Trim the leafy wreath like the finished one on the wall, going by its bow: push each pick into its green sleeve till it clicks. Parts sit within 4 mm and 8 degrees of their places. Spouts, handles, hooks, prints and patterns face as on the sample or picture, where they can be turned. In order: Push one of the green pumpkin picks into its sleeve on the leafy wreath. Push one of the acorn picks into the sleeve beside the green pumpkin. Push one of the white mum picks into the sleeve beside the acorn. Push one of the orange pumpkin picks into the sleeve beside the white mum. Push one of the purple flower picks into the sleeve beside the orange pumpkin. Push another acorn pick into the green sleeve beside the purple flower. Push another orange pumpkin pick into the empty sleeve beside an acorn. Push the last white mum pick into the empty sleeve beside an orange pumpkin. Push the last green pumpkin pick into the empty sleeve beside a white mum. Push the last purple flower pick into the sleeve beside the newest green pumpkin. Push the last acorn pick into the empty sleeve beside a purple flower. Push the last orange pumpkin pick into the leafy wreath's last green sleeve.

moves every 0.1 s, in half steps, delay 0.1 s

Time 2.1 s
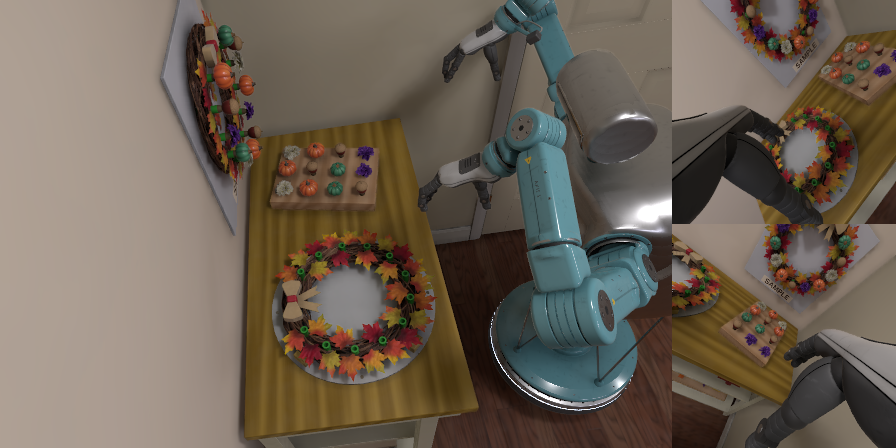C552 R565683498500600500401500513096t515488623i521606624m504606625e614673552 L540683399500600500599500487096t515512623i521394624m504394625e569662327

hold
B501500503
B505500512
B510500524
B516500536
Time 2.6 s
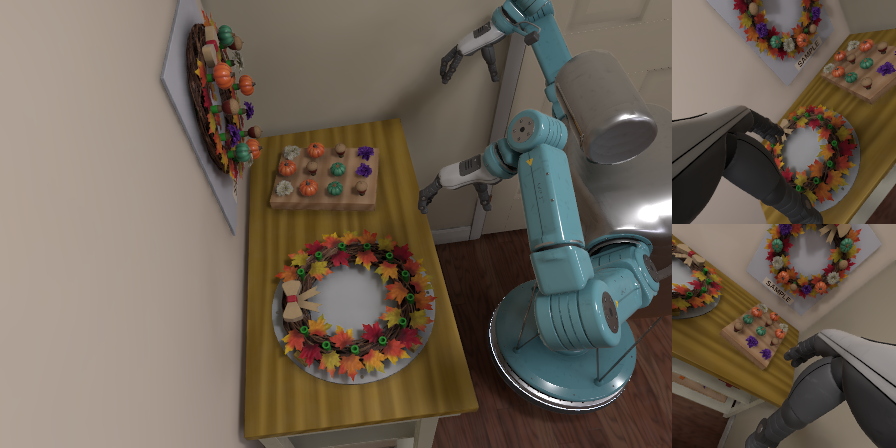C552 R562683496500600500401500511096t515488623i521606624m504606625e611673551 L540683396500600500599500489096t515512623i521394624m504394625e570662326

B520500547
B524501556
B527501564
B529501570
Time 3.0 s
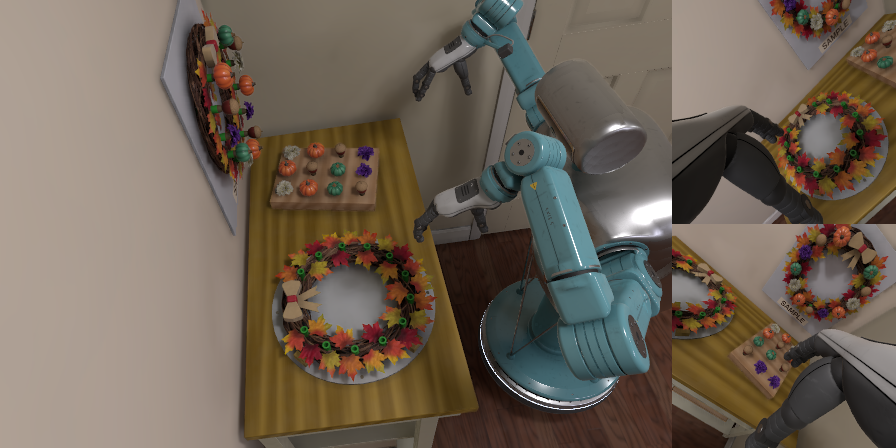C552 R543683482500600500400500496096t515488623i521606624m504606625e586673545 L536683380500600500600500504096t515512623i521394624m504394625e575662316

B531501574
B532502576
B532502577
B531502575
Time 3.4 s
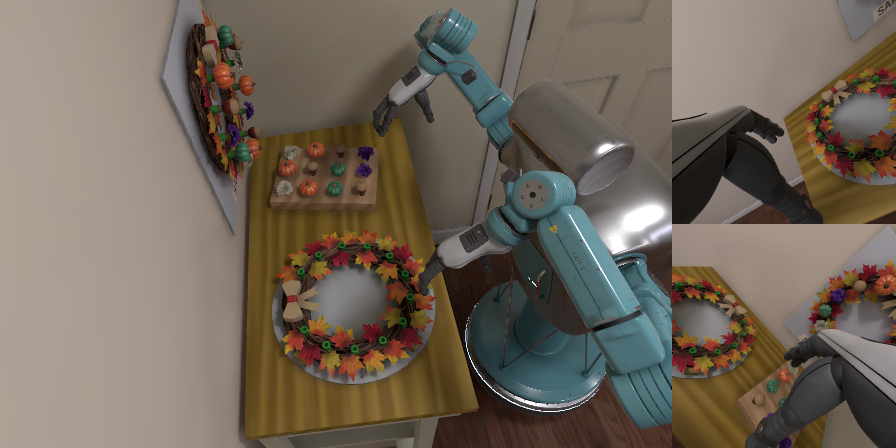C552 R519683455500600500404500473096t515488623i521606624m504606625e547673527 L535683354500600500596500526096t515512623i521394624m504394625e587662302

B529501571
B527501566
B524501558
B521501549
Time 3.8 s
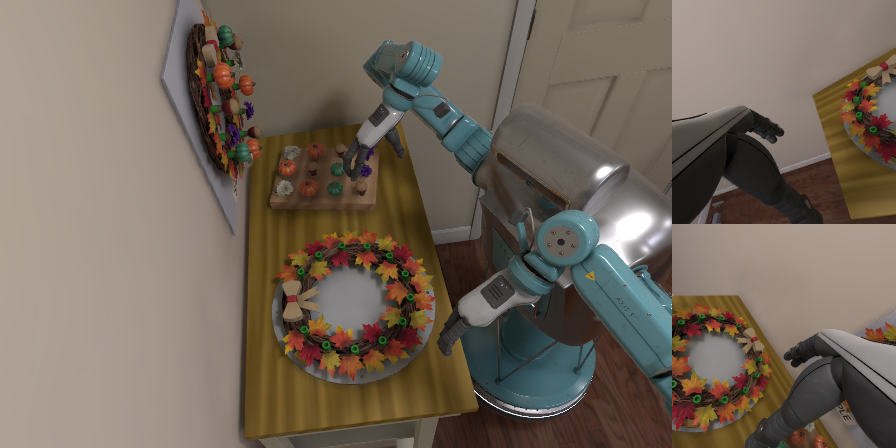C552 R502683426500600500411500454096t515488623i521606624m504606625e514673501 L539683331500600500589500546096t515512623i521394624m504394625e602662290

B516500539
B511500528
B506500516
hold
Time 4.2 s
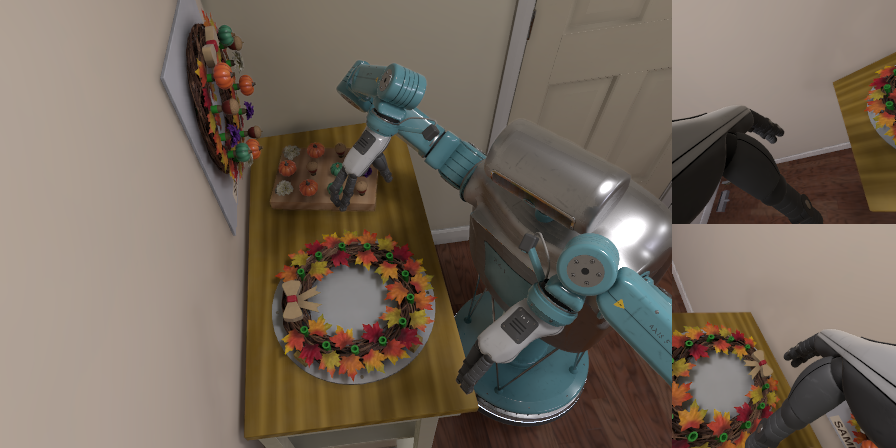C552 R497683410500600500417500444096t515488623i521606624m504606625e498673483 L543683319500600500583500556096t515512623i521394624m504394625e612662285

hold
hold
hold
hold
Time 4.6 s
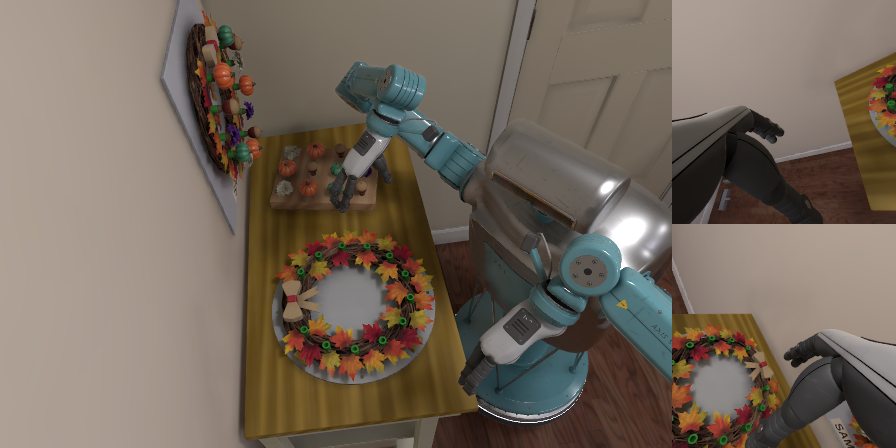C552 R497683410500600500417500444096t515488623i521606624m504606625e497673482 L544683319500600500583500556096t515512623i521394624m504394625e613662285

hold
hold
R500502500e502498503 L500502500e502496499
Re503494505 Le503494498
hold
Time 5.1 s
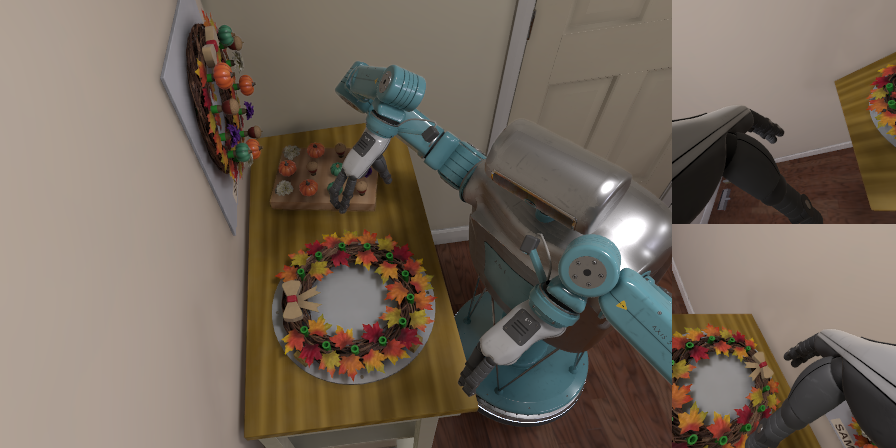C552 R496683410500600500417500444096t515488623i521606624m504606625e497673482 L544683319500600500583500556096t515512623i521394624m504394625e613662285

Re504492507 Le504490500
Re505488509 Le506486499
R500500500e506486510 L500500500e509484500
Re506486510 Le508484498
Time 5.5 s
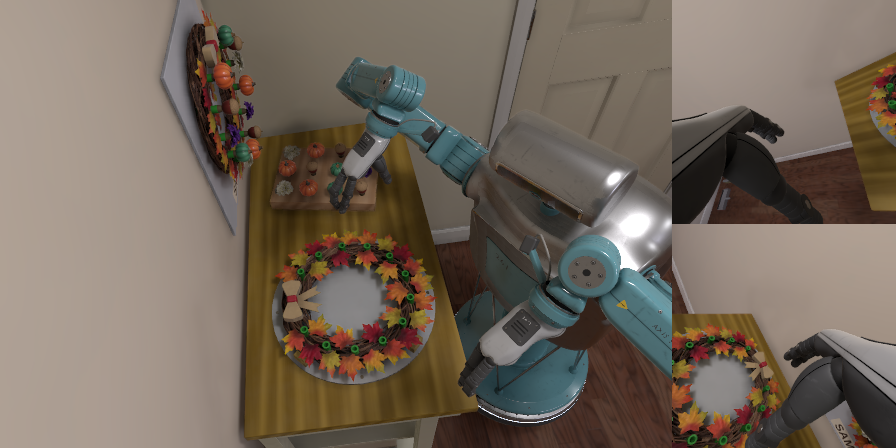C552 R496683410500600500417500444096t515488623i521606624m504606625e498671484 L544683319500600500583500556096t515512623i521394624m504394625e614660285

Re507484512 Le508482498
Re508482514 Le509480500
Re508482514 Le509480500
Re508480514 Le509478500
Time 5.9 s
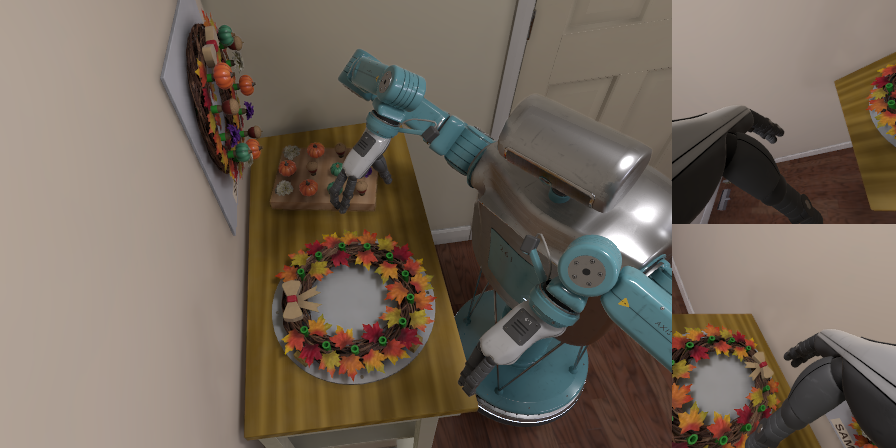C552 R497683410500600500417500444096t515488623i521606624m504606625e499668486 L544683319500600500583500556096t515512623i521394624m504394625e615656285

Re509476516 Le511474499
Re510474515 Le509474500
R500502500e510474515 L500502500e510472501
Re510476513 Le509474500
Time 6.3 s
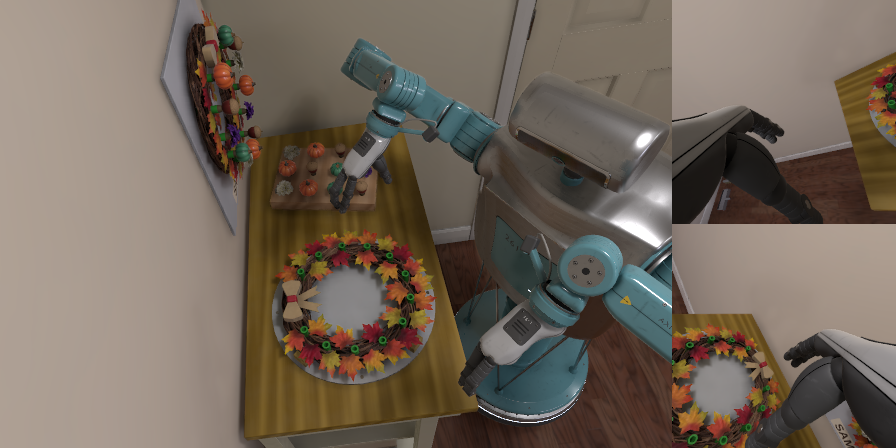C552 R497683410500600500417500444096t515488623i521606624m504606625e501663489 L544683319500600500583500556096t515512623i521394624m504394625e617651285

Re510474513 Le507474501
Re510474513 Le507474501
Re509474511 Le507474501
Re509474511 Le505474502
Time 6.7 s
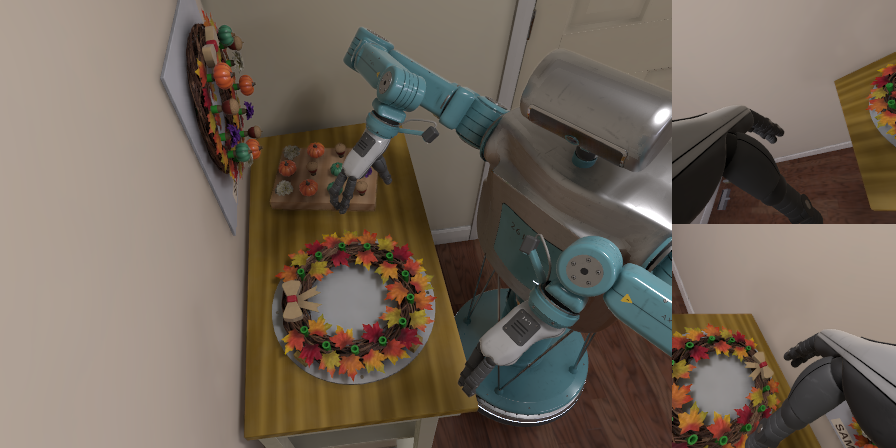C552 R496683409500600500417500444096t515488623i521606624m504606625e503657492 L544683319500600500583500556096t515512623i521394624m504394625e619645285

Re508474510 Le504476500
Re508472510 Le504474500
Re508470510 Le505470502
Re508470510 Le504470503
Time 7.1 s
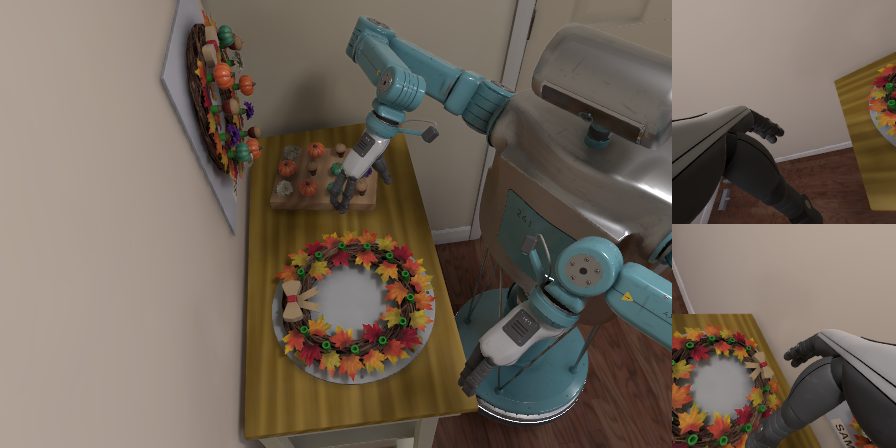C552 R496683409500600500417500444096t515488623i521606624m504606625e504652494 L544683319500600500583500556096t515512623i521394624m504394625e620640285

Re508470510 Le503472501
Re507468508 L500500500e501472502
Re507468508 Le501472502
R501500502e506468506 Le501472502
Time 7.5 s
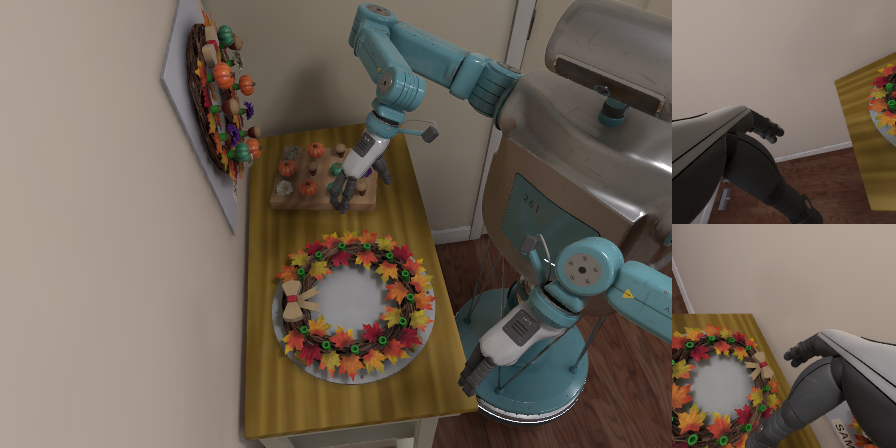C552 R496683409500600500417500444096t515488623i521606624m504606625e506645496 L544683319500600500583500556096t515512623i521394624m504394625e621634285

Re506468506 Le501472502
R500498500e505466504 Le499472503
Re504466503 Le499472503
Re503470501 Le499474503
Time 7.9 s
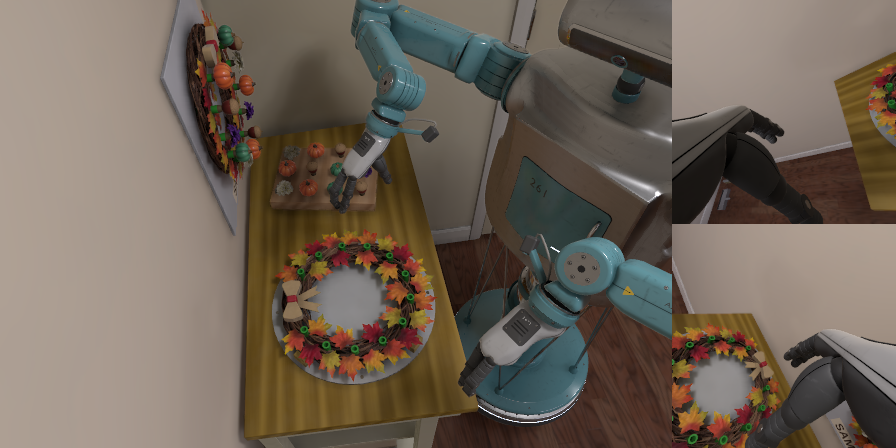C552 R496683410500600500417500444096t515488623i521606624m504606625e507638497 L544683319500600500583500556096t515512623i521394624m504394625e621628286

Re503474501 L500498500e499478503
Re503478501 Le498482501
Re503480501 Le498484501
Re502480499 Le498486501
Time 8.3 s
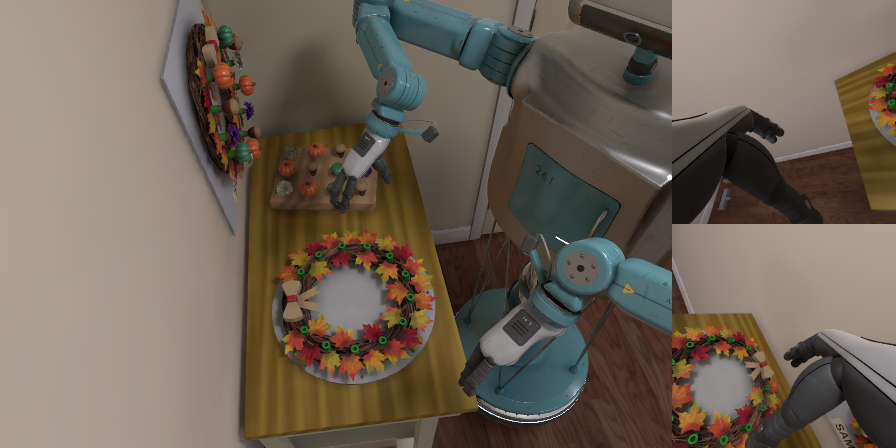C552 R496683409500600500417500444096t515488623i521606624m504606625e508633497 L544683319500600500583500556096t515512623i521394624m504394625e620623286

Re502484499 Le498488501
R500498500e500486500 L500498500e499486503
Re500488500 Le500492500
hold
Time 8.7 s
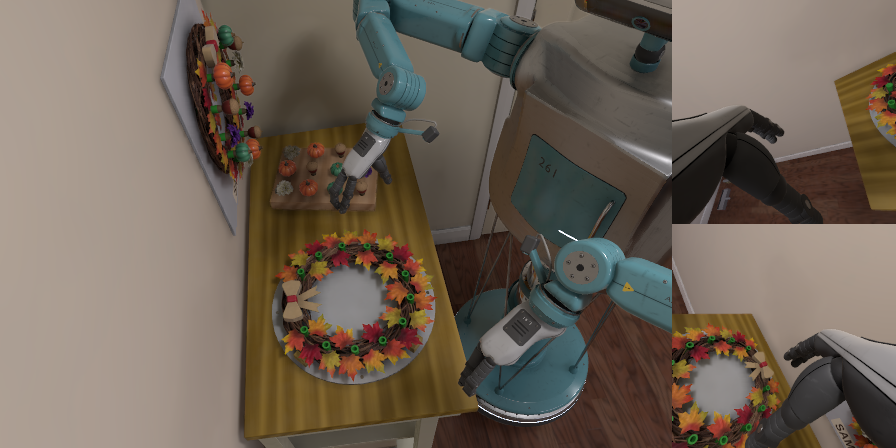C552 R496683410500600500417500444096t515488623i521606624m504606625e508629496 L544683319500600500583500556096t515512623i521394624m504394625e620620287

hold
Re500496500 Le500494500
hold
hold
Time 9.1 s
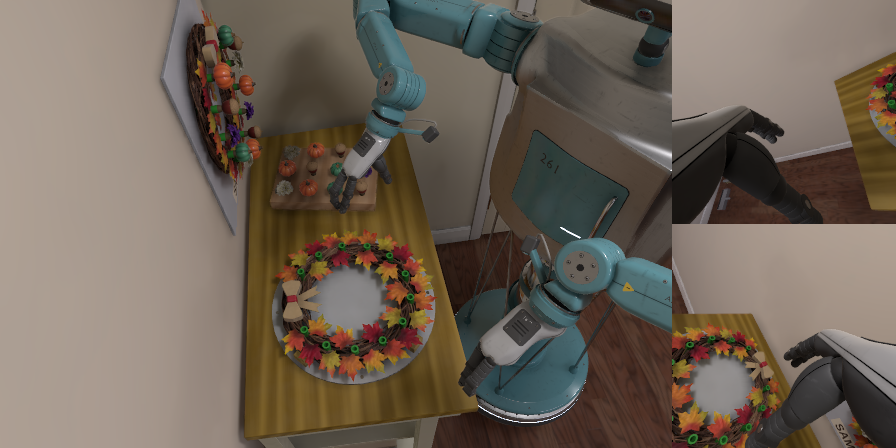C552 R496683409500600500417500444096t515488623i521606624m504606625e508628496 L544683319500600500583500556096t515512623i521394624m504394625e620620287

hold
hold
hold
R502498499
R501496497500498500500
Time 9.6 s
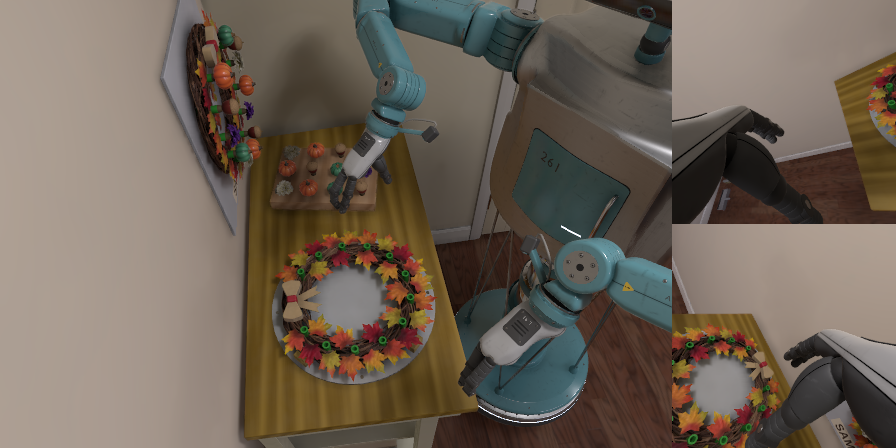C552 R496683410500600500417500444096t515488623i521606624m504606625e508628496 L544683319500600500583500556096t515512623i521394624m504394625e620619287

R499496494501496502500
R499496489500494504500e495508491
R500494484501492506500e490514487
R500492479499490507500e489516483
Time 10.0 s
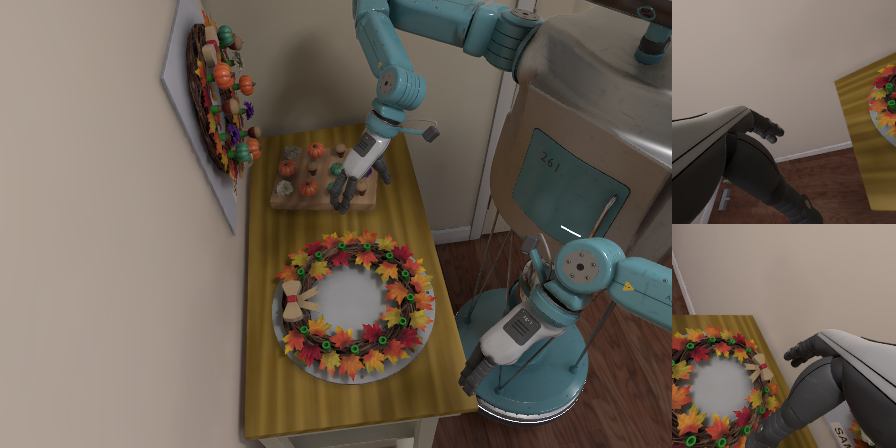C552 R496682408498600500418499442096t515488623i521606624m504606625e507628496 L544683319500600500583500556096t515512623i521394624m504394625e620620287

R499488473500488509500e488518482 Le500500500
R500488470500488509500e487522480
R499488469499486510500e488530475
R499488466496486509500e489536476
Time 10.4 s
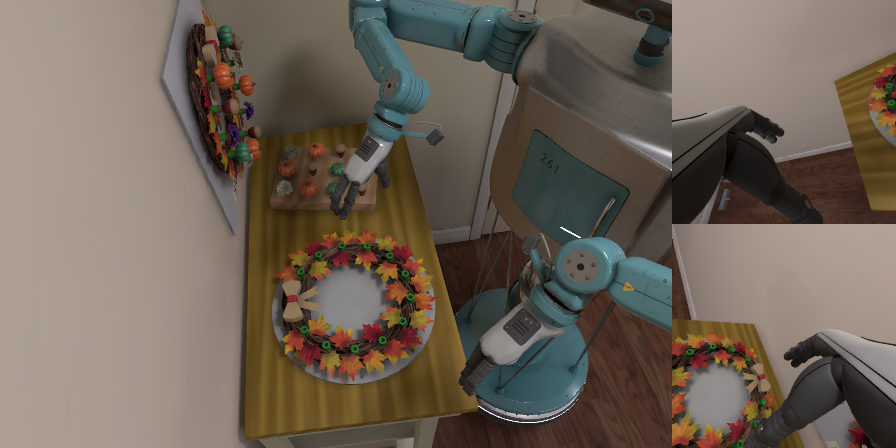C552 R496680403493600500423495436096t515488623i521606624m504606625e505632492 L544683319500600500583500556096t515512623i521394624m504394625e620620287

R499486466496486509500e489544476
R497482465495488507500e491548475
R494484469495490507500e494554476
R493486474492494507500e499558478
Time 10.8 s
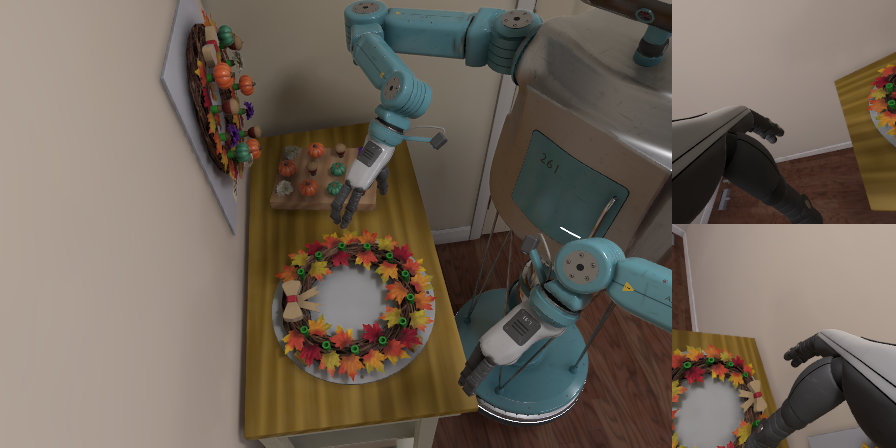C552 R495677396487599497431488429096t515488623i521606624m504606625e502640487 L544683319500600500583500556096t515512623i521394624m504394625e620620287

R488488482491496505500e505566484
R483490489492500502500e508568486
R476494497492504502500e514572488
R471498509493508499500e520572491
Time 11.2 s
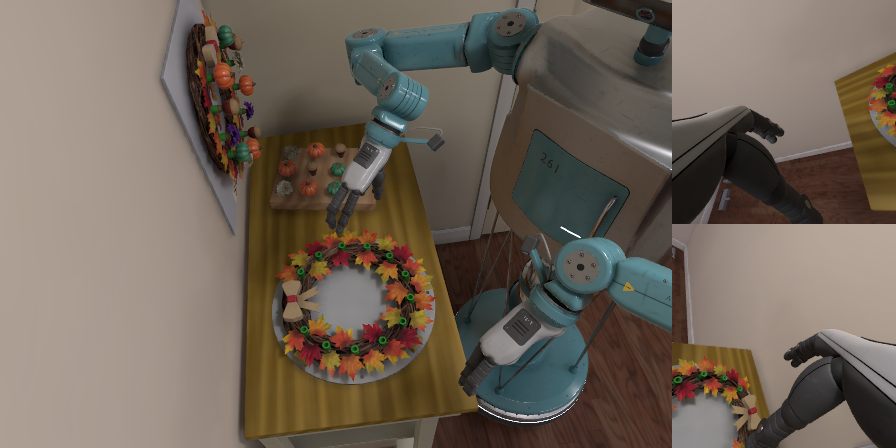C552 R493675392484598491433482428096t515488623i521606624m504606625e503653483 L544683319500600500583500556096t515512623i521394624m504394625e620620287

R466506521494510497500e527574499
R462514535495514496500e534572504
R459522546497518495500e538570506
R459528557501520493500e543564511
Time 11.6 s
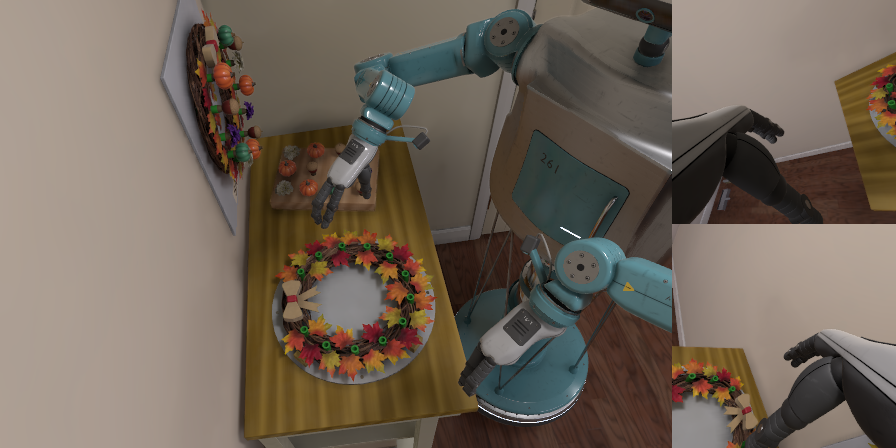C552 R486676396485598488428481433096t515488623i521606624m504606625e508668482 L544683319500600500583500556096t515512623i521394624m504394625e620620286

R462536567502522492500e546560513
R464540575504522491500e547554515
R470544578506522490500e548548517
R475542578506522490500e545540516
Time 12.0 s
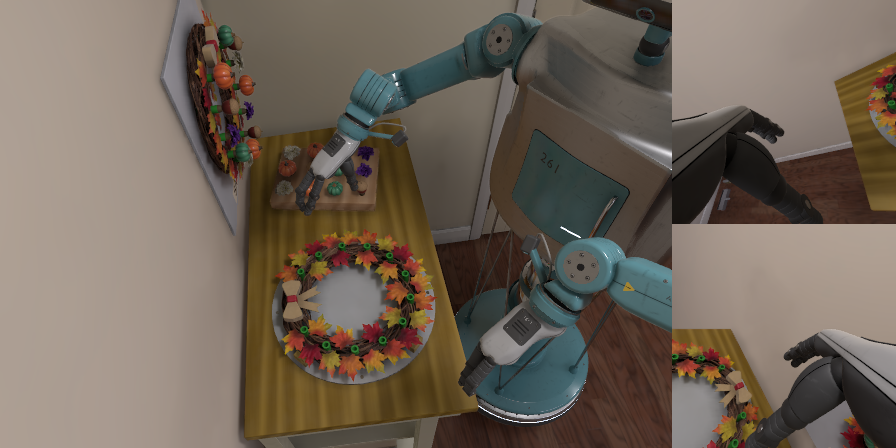C552 R478683409489599490418486445096t515488623i521606624m504606625e518681485 L544683319500600500583500556096t515512623i521394624m504394625e620620286

R483542576507522492500e544534517
R488540573509520491500e539528517
R492534564509516491500e534522516
R494528556508512493500e529516511
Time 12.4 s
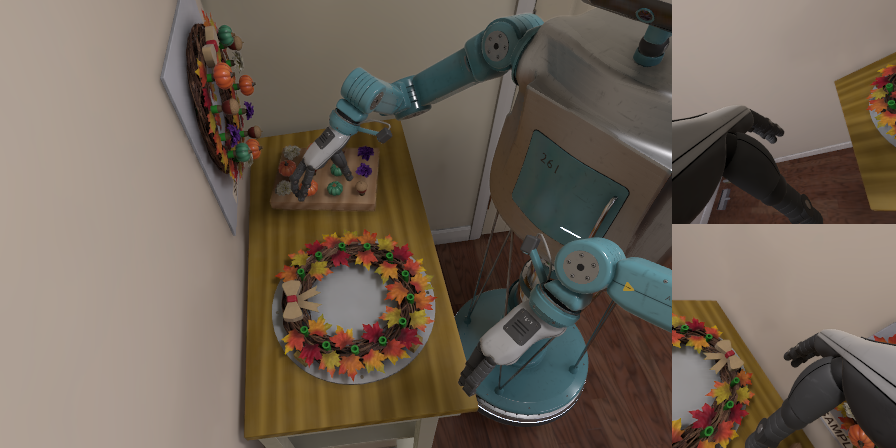C552 R475692425496600496410494457096t515488623i521606624m504606625e527688489 L544683319500600500583500556096t515512623i521394624m504394625e620620286

R498522542506510494500e524512510
R500516530e516508507
R499508514502504499500
hold
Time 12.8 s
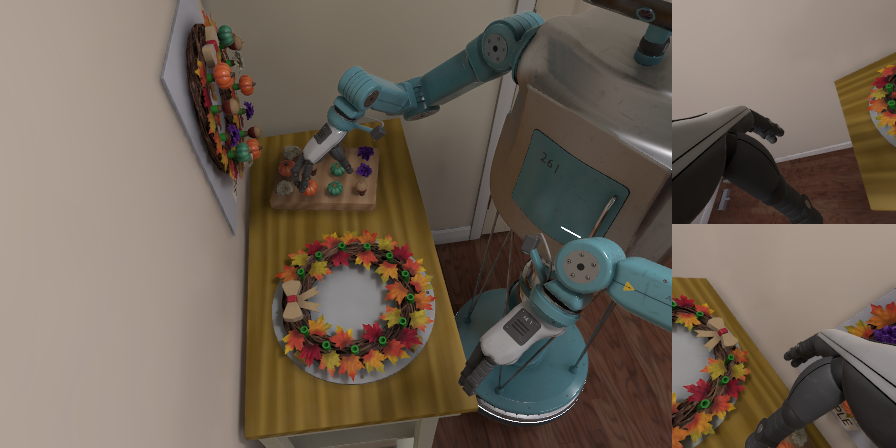C552 R474696435500600499407500464096t515488623i521606624m504606625e532691491 L544683319500600500583500556096t515512623i521394624m504394625e620620287

R500498500
hold
hold
R500500521500502500500t500501501i500499501m500498500 L520488482
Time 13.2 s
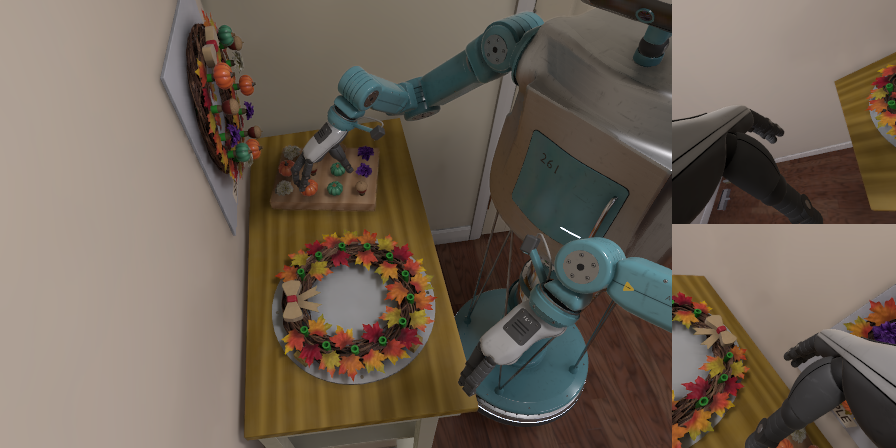C552 R474697436500600500407500464096t515488623i521606624m504606625e532691491 L544683319500600500583500556096t515512623i521394624m504394625e620620286

R499504544500506500500t500507501i500493501m500493500 L543476462e565492489
R502518570500514500500t500511501i500488501m500488500 L564466446
R503538583500520500500t500515501i500486501m500488500 L570464441
R502560586500524500500t500513500i500488500m500488500 L565466444
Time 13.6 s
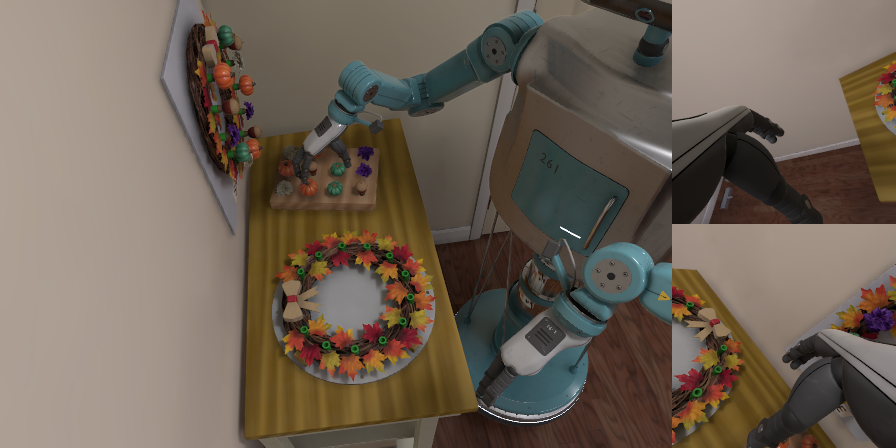C552 R474698444500600500405500469089t515495624i521598625m504599625e537692495 L551679313500600500583500556096t515512623i521394624m504394625e632619284

R499576581502526499500t500512500i500489500m500488500 L552470453
R499586572502528499500t500504500i500498500m500498500 L531484474
R500592562502528499500t500514500i500492500m500495500 L511494491
R501594555501526502500t500502500i500498500m500496500
